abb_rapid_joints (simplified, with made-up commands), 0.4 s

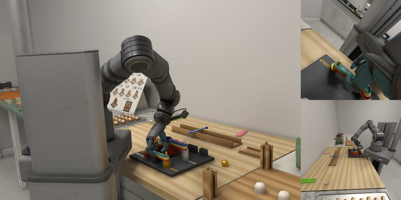R joints 130 57 70 134 -62 89 -144, 86 -215 49, -10 -14 -99, -73 69 -2, 13, tips 14 21 91, 14 57 92, 6 37 60. Torso joints 596. Base. Camera -932 -373 444, 97 17 -19, 16 -99 -6
MoveAbsJ [130.0,57.4,70.0,134.3,-62.5,88.9,-143.8], v10, fine, tool0;
g_MoveTo 13.1;
Set_thumb [14.1,21.3,91.0];
Set_index [14.2,57.3,91.7];
Set_middle [5.7,36.6,60.4];
Set_torso [596.1];
Set_base [0.0,0.0,0.0];

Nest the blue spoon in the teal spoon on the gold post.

MoveAbsJ [133.1,55.7,75.0,134.9,-59.6,91.6,-145.1], v50, fine, tool0;
g_MoveTo 13.2;
Set_thumb [14.0,21.4,90.9];
Set_index [14.7,57.5,91.2];
Set_middle [4.7,36.6,62.2];
